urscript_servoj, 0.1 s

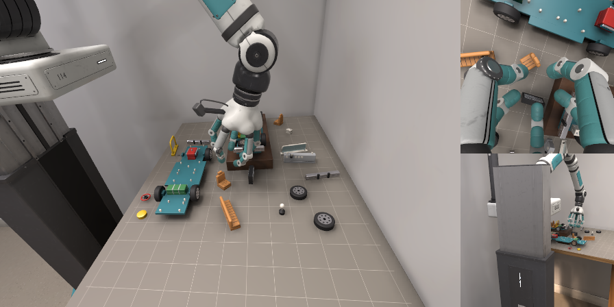R joints 12 53 92 1 54 -62, 537 -95 103, -32 7 -94, 62 77 -15, 49, tips 0 -32 146, 31 -10 147, 19 26 147, -20 27 147, -31 -10 147. Torso joints 806. Base. Camera 571 -560 406, -6 84 -55, 99 0 -11
servoj([0.2030, 0.9307, 1.6104, 0.0109, 0.9342, -1.0751])
rq_move(176)
set_thumb([0.000, -0.032, 0.146])
set_index([0.031, -0.010, 0.147])
set_middle([0.019, 0.026, 0.147])
set_ring([-0.020, 0.027, 0.147])
set_little([-0.031, -0.010, 0.147])
set_torso([0.806])
set_base([0.000, 0.000, 0.0000])

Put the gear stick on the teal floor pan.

servoj([0.2588, 0.9528, 1.5483, 0.0014, 0.8543, -1.0708])
rq_move(210)
set_thumb([0.000, -0.021, 0.146])
set_index([0.019, -0.006, 0.147])
set_middle([0.012, 0.016, 0.147])
set_ring([-0.013, 0.017, 0.147])
set_little([-0.019, -0.007, 0.147])
set_base([0.000, 0.000, -0.0001])
